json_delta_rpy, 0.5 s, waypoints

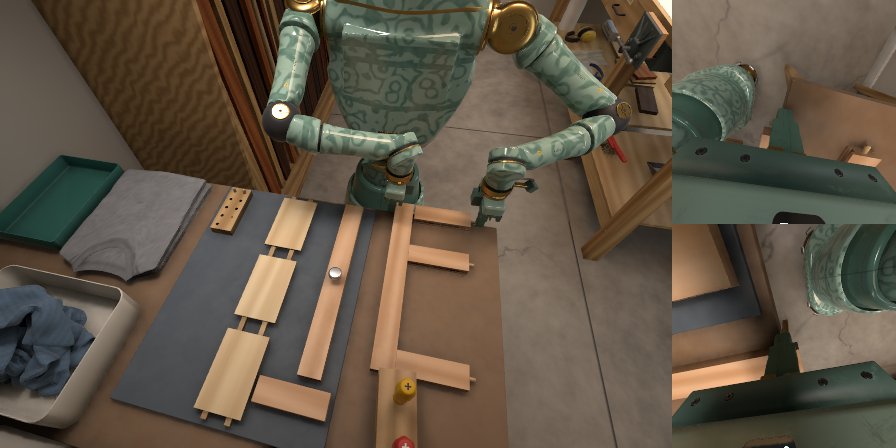R 337 50 816, 0 -3 -100, -100 -2 0, 0. L 337 290 816, 1 2 -100, 100 5 1, 0. Base. Camera 968 73 1569, -57 -17 -80, -25 97 -3

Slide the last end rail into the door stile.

{"right": {"position": {"x": -0.1, "y": 13.0, "z": 0.1}, "rotation": {"roll": 1.1, "pitch": 0.0, "yaw": 0.0}}, "left": {"position": {"x": -0.8, "y": -22.3, "z": -0.4}, "rotation": {"roll": -2.0, "pitch": 0.1, "yaw": -0.2}}}
